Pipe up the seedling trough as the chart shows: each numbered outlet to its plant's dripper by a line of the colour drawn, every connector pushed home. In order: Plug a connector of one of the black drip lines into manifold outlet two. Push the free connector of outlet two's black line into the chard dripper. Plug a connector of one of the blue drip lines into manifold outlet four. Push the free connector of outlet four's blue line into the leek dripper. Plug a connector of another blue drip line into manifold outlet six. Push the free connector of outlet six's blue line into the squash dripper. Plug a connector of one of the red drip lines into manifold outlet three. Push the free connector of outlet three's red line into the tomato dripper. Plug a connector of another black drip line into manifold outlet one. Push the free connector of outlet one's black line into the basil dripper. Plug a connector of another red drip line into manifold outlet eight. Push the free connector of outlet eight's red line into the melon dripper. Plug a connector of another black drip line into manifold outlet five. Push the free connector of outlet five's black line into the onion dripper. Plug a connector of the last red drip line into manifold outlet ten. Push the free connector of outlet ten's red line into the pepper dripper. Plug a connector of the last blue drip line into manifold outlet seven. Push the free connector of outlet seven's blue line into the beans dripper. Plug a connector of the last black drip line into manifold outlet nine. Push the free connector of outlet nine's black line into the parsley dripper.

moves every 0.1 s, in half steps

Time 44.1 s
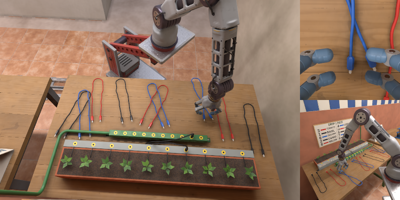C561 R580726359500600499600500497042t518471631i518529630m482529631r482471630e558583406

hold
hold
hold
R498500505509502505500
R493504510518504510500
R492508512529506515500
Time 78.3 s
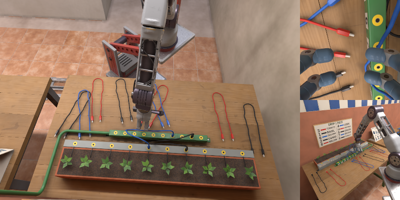C561 R494715338500600500480500402040t519472631i518528631m482528631r482472630e509581402

R455508464
R460506466
R471504476
R482502484
R492502493
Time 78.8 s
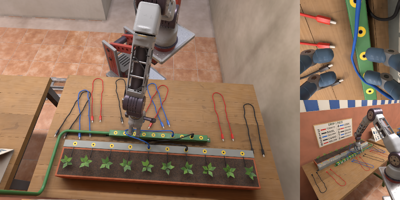C561 R486716332500600500477500403040t519472631i518528631m482528631r482472630e504586397

hold
hold
hold
R501500506500492500500t500503500i500497500m500497500r500503500
R500498513500482500500t500505498i500492497m500492497r500508497
R498498521500462500500t500501500i500499500m500499500r500501500
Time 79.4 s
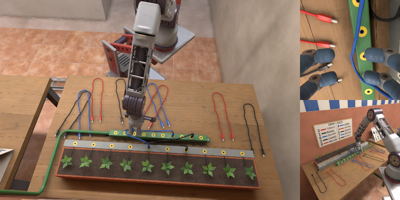C561 R486716333500600500482500402035t519474630i518525630m482525630r482475630e504586398

R496498526500444500500t500501499i500496499m500496499r500504499
R496498530501434502500t500508497i500488495m500488495r500512495
R495496528499430503500t500499501i500500501m500500501r500500501
R494498525500428500500t500498502i500504502m500504502r500496502
R488500523500426500500m500508503
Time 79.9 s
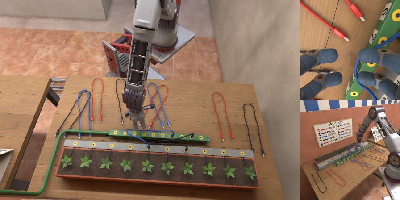C561 R485716340500600500538500407029t519476630i518521629m482521630r482479629e503582401

R487500519500426500500
R486502517500426500500
R482504513501426502500
R478504510501426502500
R474506505500428500500
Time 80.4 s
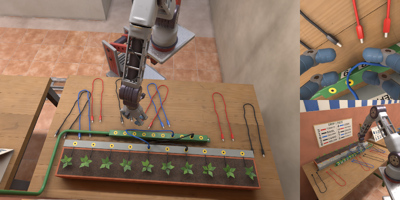C561 R481716344499600500586500449034t519475631i518524630m482525630r482475630e501581403

R472508502500432500500
R470510496500446500500
R468512493501464502500
R472512491
R481508493500494500500
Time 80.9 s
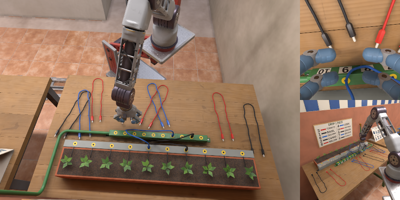C561 R473719343499600500599501488034t519475631i518524630m482525630r482475630e497584402

hold
R497500499
hold
hold
R499506494t500506499i500497500m500497500r500503500
R498514486i500495500m500495500r500505500
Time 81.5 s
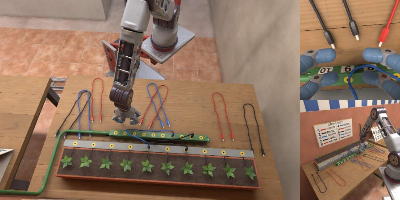C561 R472720342500600500599500488032t519476631i518524630m482525630r482476630e496585401

R495522476t500505500
R494524468t500500499i500497499m500497499r500502499
R496522462t500506496i500489494m500489494r500511494
R496518462t500500501i500499500m500499500r500501500
R497512469500500500500t500502500i500494499m500494499r500506499
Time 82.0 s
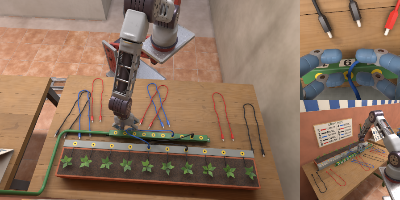C561 R471725334500600500599500488015t519483628i518514627m482515627r482485627e495592395

R496508477t500498502i500505503m500504503r500496503
Rr500497502
Ri500504502
hold
Rt500504500i500497500m500497500r500503500
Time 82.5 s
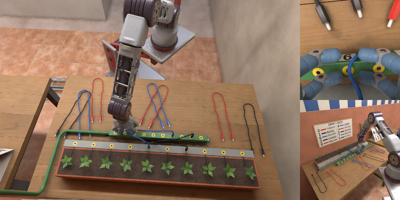C561 R470726331500600500599500488021t519482630i518519631m482519630r482481630e494595393

Rt500506500i500495500m500496500r500505500
Ri500495500m500496500
Rt500503500i500495500m500496500r500505500
Rt500502500i500495500m500496500r500505500
Rt500502500i500495500m500496500r500505500
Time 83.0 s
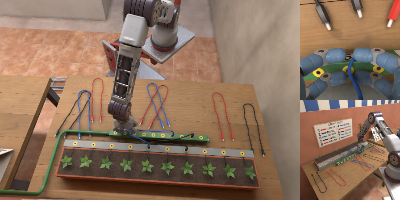C561 R470726331500600500599500488007t519488630i518511631m482512630r482489630e494595393

Rt500503500i500495500m500496500r500505500
Rt500503500i500495500m500496500r500505500
Rt500504500i500495500m500496500r500505500
Rt500504500m500495500
Rt500504500i500495500m500495500r500505500
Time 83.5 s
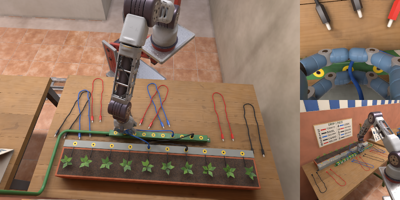C561 R470726331500600500599500488000t519493631i518506632m482507631r482494631e494595393

Rt500504500i500494500m500495500r500505500
Rt500505499i500494499m500494499r500506499
Rt500506499m500493499
Rr500505498
Rt500502498i500495497m500496497r500505497
Rt500508494i500486491m500487491r500514491
Rt500515488i500476481m500478482r500523482
Rt499521482i500469471m500470473r500530472
Ri500469471m500470473r500531471
hold
Rt501520483
Rr500530472
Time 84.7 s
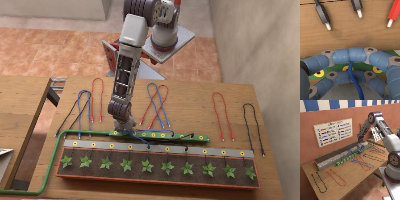C561 R470726331500600500599500488000t518495631i518504632m482505631r482496632e494595393

hold
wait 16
R499498498
R493488499500496500500
R484474499500488500500
R471452494500474500500
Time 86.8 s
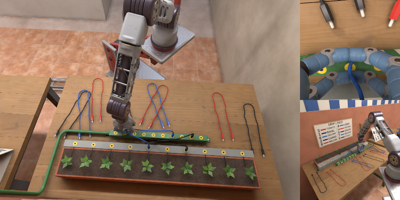C561 R469723331500600500600500492000t519495631i518504632m482505631r482496632e494594394

R462436484500462500500
R460430466500454500500
R463436444500450500500
R473448427502450499500
R481452416500452500500
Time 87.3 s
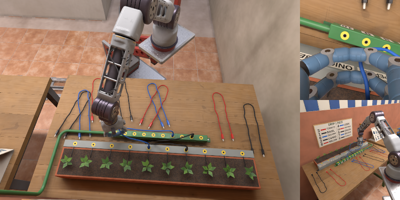C561 R460708321500600500595500530000t519495631i518504632m482505631r482496632e491594395

R496460409500456500500
R510464405500460500500
R528472403500470500500
R543476408498480501500
R556486421498490501500
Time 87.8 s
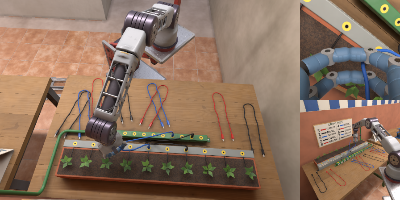C561 R464699297500600501582500558000t519495631i518504632m482505631r482496632e494611383

R558494440
R548500460
R531500477500500500500
R515500489
hold
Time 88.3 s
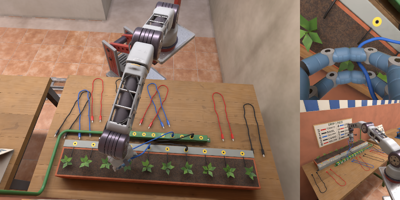C561 R474698287500600501581500559000t519495631i518504632m482505631r482496632e499620377

hold
hold
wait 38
Rr500530473
R500502500t499512491i500479484m500479485r500521484
Rt499492502i500506502m500505502r500494502
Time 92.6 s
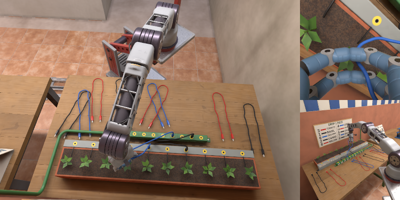C561 R474699287500600500581500559000t519495631i518504632m482506631r482496632e499620377

Rt500476508i500531508m500529508r500469508
Rt500471508i500535508m500533508r500466508
Rt500476505
hold
Rr500495500
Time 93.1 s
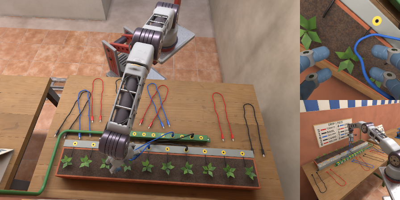C561 R474699287500600500581500559059t518464639i518538640m482538640r482462640e499620377

hold
R497500499t500498501
Rt500498501
R497502499
R499502498
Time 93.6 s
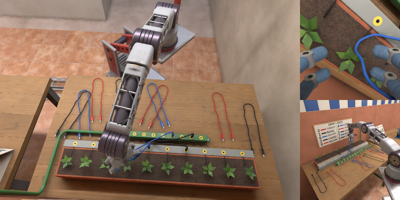C561 R473699287500600500581500559062t518461640i518539640m482538640r482461640e498621377

hold
R499502498
hold
R497502499
hold
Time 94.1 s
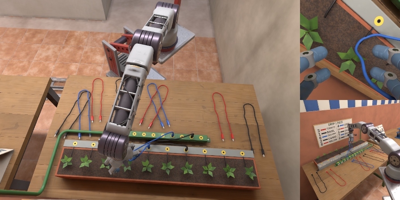C561 R473699287500600500581500559062t518461640i518539640m482538640r482461640e498622377

R497502499
hold
R499502498
R499500498
R499502498
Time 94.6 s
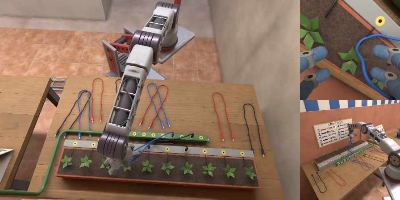C561 R473700286500600500581500559062t518461640i518539640m482538640r482461640e498623377

R497502499
hold
R497502499
hold
hold
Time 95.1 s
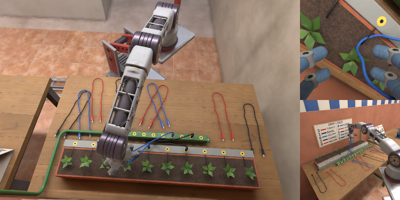C561 R472700286500600500581500559062t518461640i518539640m482538640r482461640e498623376

hold
R502484504t500501498i500499498m500499498r500501498
R506464513t500505493i500495493m500495493r500505493
R520440535498504501500t500508491i500492491m500492491r500508491
R537428558496510500500t500509493i500496493m500496493r500505493
R555434582496514500500i500496497m500496497r500504497
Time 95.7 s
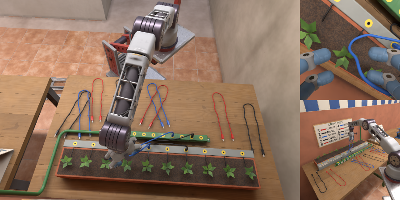C561 R476690292500600499582501557047t518469631i518532632m482531631r482469632e501607383

R568456596497516499500t500499501i500501500m500501500r500499500
R576480604498516501500t500499505i500491497m500492497r500508497
R579496605498514501500t500495503i500500499m500499500r500502499
R581514604499514498500t500500498i500498500m500498500r500502500
R581524604499512498500t500503496i500501501
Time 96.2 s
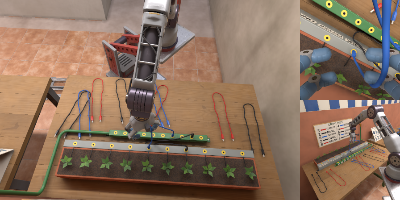C561 R495685317499600495589503545045t518468634i518529630m482528630r482472630e512579404

R581536599499512498500t500505497i500492498m500493498r500507498
R579546596497510499500t500511496i500481492m500481492r500519492
R576558589499510498500t500501499i500501500m500501500r500499500
R573566583501508497500m500507503
R568582572503508497500t500496501
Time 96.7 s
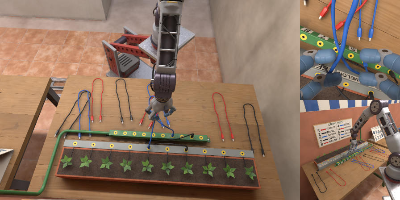C561 R515697341499600494593503537034t518473630i518523629m482523629r482477629e521569414

R559592561504508498500t500498501
R545598541506508499500
R530590522508506498500
R515570504506502499500
R505544498504500500500
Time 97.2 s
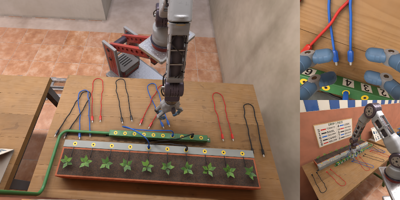C561 R526719350500600499595500532041t518471631i518528630m482528631r482472630e525577404

R503520497
hold
R500500500
hold
hold
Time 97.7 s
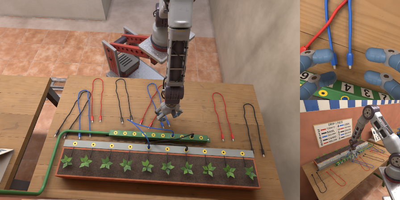C561 R526722350500600500595500532041t518471631i518528630m482528631r482472630e526579402

hold
hold
hold
hold
hold
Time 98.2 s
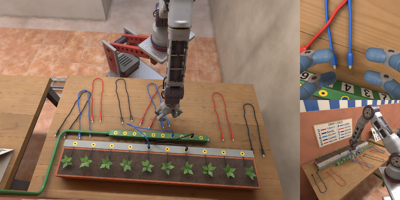C561 R526722350500600500595500532041t518471631i518528630m482528631r482472630e526579402

hold
hold
hold
hold
hold
R498506505510500498500
